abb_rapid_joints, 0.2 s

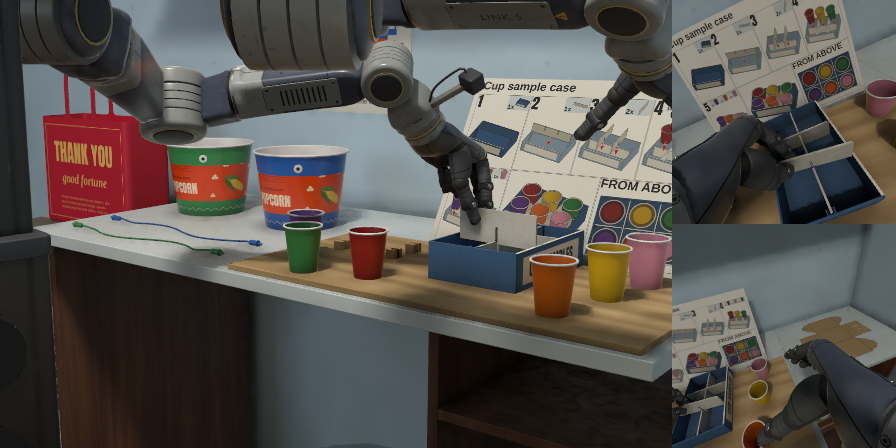R joints -38 94 89 113 -38 -91 -33, 537 -211 231, 31 63 -71, 90 -44 0, 96, tips 15 -12 123, 21 106 124, 4 106 125, -13 107 122, -28 104 102. L joints 28 69 -80 83 38 -68 73, 620 70 92, 8 -27 -96, -98 -21 -2, 0, tips 14 -39 124, 24 -51 126, 6 -55 125, -10 -43 56, -22 -42 51. Torso joints 594. Base. Camera -352 -739 319, 65 74 -19, 75 -66 -1
T_ROB_R: MoveAbsJ [-38.5,93.7,89.4,113.2,-37.9,-90.8,-32.8], vmax, fine, tool0;
T_ROB_R: g_MoveTo 96.0;
T_ROB_R: Set_thumb [15.0,-12.0,123.1];
T_ROB_R: Set_index [21.1,105.6,124.2];
T_ROB_R: Set_middle [4.0,106.3,125.3];
T_ROB_R: Set_ring [-12.5,106.7,121.6];
T_ROB_R: Set_little [-28.1,104.4,102.2];
T_ROB_L: MoveAbsJ [28.3,68.5,-79.6,83.1,37.7,-67.6,73.3], vmax, fine, tool0;
T_ROB_L: g_MoveTo 0.0;
T_ROB_L: Set_thumb [14.0,-39.0,124.4];
T_ROB_L: Set_index [24.0,-51.4,125.6];
T_ROB_L: Set_middle [6.4,-54.5,124.8];
T_ROB_L: Set_ring [-9.8,-42.9,55.9];
T_ROB_L: Set_little [-21.6,-41.6,51.1];
Set_torso [594.3];
Set_base [0.0,0.0,0.0];

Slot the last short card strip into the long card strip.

T_ROB_R: MoveAbsJ [-38.5,93.8,89.3,113.1,-38.1,-90.8,-32.7], vmax, fine, tool0;
T_ROB_L: MoveAbsJ [26.7,68.0,-80.0,83.9,33.7,-71.9,80.9], vmax, fine, tool0;
T_ROB_L: Set_thumb [14.6,-47.0,121.2];
T_ROB_L: Set_index [22.7,-46.6,123.8];
T_ROB_L: Set_middle [5.8,-50.7,123.6];
T_ROB_L: Set_ring [-9.9,-43.2,55.7];
T_ROB_L: Set_little [-21.3,-41.6,51.1];
Set_torso [593.5];
Set_base [-0.1,0.0,0.0];
